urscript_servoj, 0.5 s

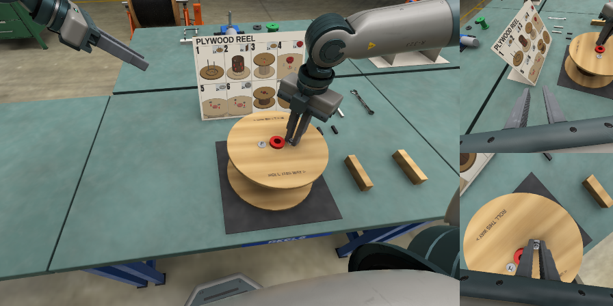R joints 117 58 -117 132 -82 78 131, 451 -286 1023, 0 0 -100, -87 -49 0, 12. L joints 93 39 -75 94 -75 66 -18, 689 71 1171, 20 -64 -74, -95 -30 0, 29. Torso joints 731. Base. Camera 129 -20 1449, 59 -16 -79, -26 -97 0
servoj([2.0410, 1.0076, -2.0366, 2.3013, -1.4268, 1.3623, 2.2778]) # right
rq_move(231) # right
servoj([1.6165, 0.6809, -1.3151, 1.6400, -1.3019, 1.1443, -0.3117]) # left
rq_move(198) # left
set_torso([0.731])
set_base([0.000, 0.000, 0.0000])

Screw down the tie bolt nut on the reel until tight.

servoj([2.0491, 1.0083, -2.0334, 2.2981, -1.4153, 1.3682, 2.3859]) # right
rq_move(201) # right
